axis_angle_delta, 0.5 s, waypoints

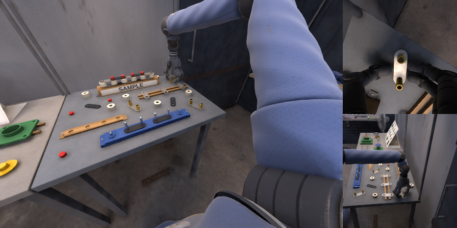R 902 -424 9, 0 0 -100, -88 -47 0, 34, tips 0 -29 159, 15 28 160, -15 28 160. Base. Camera 134 -42 383, 69 -33 -64, -43 -90 0

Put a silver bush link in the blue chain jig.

position: -0.1 0.0 -0.5; rotation: 0.20 -0.95 0.24 0.1; gripper: 2.4; thumb: 0.0 0.5 0.0; index: 0.0 -0.5 0.0; middle: 0.0 -0.5 0.0
base: 0.0 0.0 0.0
